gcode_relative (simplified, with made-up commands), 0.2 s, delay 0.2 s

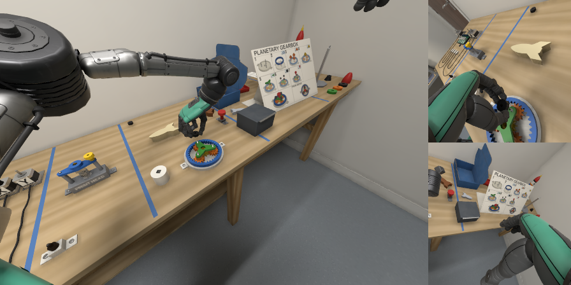R 521 -142 388, 0 1 -100, 99 16 0, 96, tips 15 -12 123, 21 106 124, 4 106 125, -13 107 122, -28 104 102. L 571 208 86, 1 1 -100, 37 -93 -1, 18, tips 15 -29 124, 24 -62 125, 7 -62 125, -10 -43 56, -22 -42 50. Base. Camera 206 23 384, 72 23 -66, 25 -97 -7

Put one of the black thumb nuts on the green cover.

T2 G91 G1 X0.5 Y-1.7 Z-1.4 A0.0 B0.0 C0.0 S3.0
